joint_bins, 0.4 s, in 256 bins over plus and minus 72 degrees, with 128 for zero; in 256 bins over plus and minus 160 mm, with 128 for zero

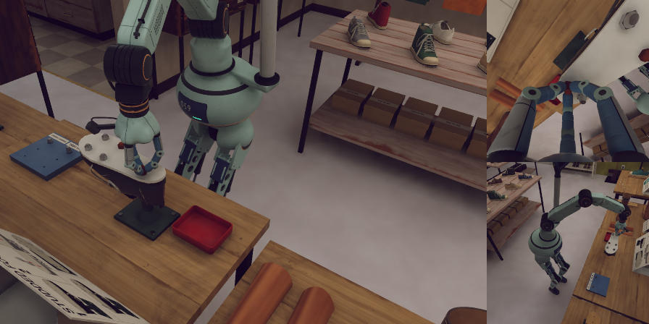R joints -30 41 70 -4 64 -170, 523 302 983, -1 0 -100, -93 -36 1, 8, tips 0 -12 147, 11 6 146, -10 6 147. Torso joints 283. Base. Camera 946 901 1561, -64 -47 -61, -63 77 6

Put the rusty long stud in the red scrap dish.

128 128 128 128 128 128 0 128 128 128 128 128 128 128 128 128 128 128 128 128
